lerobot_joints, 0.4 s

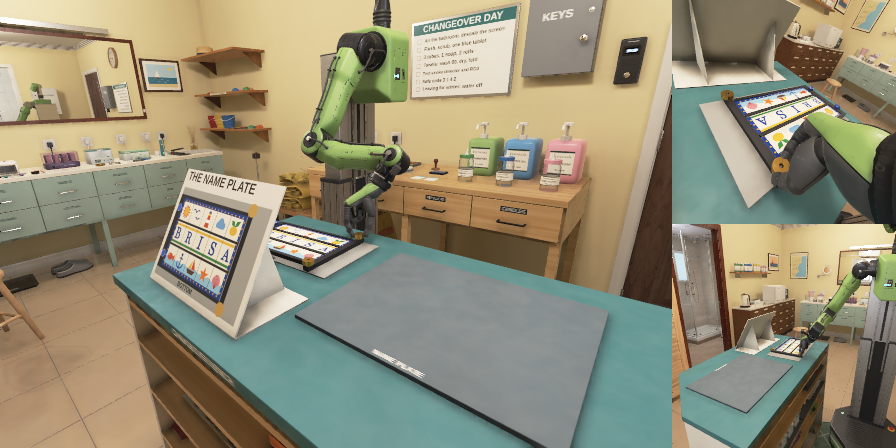R joints -9 31 101 -113 150, 294 -446 37, 19 -20 -96, -82 -58 -4, 11, tips 16 29 124, 15 65 126, 7 45 63, -10 43 55. Torso joints 873. Base. Camera 870 -1152 367, -65 69 -32, 74 67 -3
{"j1.pos": -9.5, "j2.pos": 31.4, "j3.pos": 100.8, "j4.pos": -112.8, "j5.pos": 149.6, "grip.pos": 11, "thumb_x.pos": 16.0, "thumb_y.pos": 29.0, "thumb_z.pos": 124.1, "index_x.pos": 15.5, "index_y.pos": 64.9, "index_z.pos": 125.6, "middle_x.pos": 6.9, "middle_y.pos": 44.7, "middle_z.pos": 63.0, "ring_x.pos": -10.5, "ring_y.pos": 43.4, "ring_z.pos": 55.5, "t1.pos": 872.6, "forward.pos": 0.0, "left.pos": 0.0, "turn_left.pos": 0.0}

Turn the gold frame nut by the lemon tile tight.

{"j1.pos": -9.6, "j2.pos": 31.2, "j3.pos": 101.2, "j4.pos": -112.9, "j5.pos": 150.0, "grip.pos": 12, "thumb_x.pos": 16.1, "thumb_y.pos": 27.1, "thumb_z.pos": 124.3, "index_x.pos": 15.2, "index_y.pos": 66.4, "index_z.pos": 125.7, "middle_x.pos": 6.9, "middle_y.pos": 44.8, "middle_z.pos": 63.0, "ring_x.pos": -10.5, "ring_y.pos": 43.4, "ring_z.pos": 55.4, "t1.pos": 872.6, "forward.pos": 0.0, "left.pos": 0.0, "turn_left.pos": 0.0}
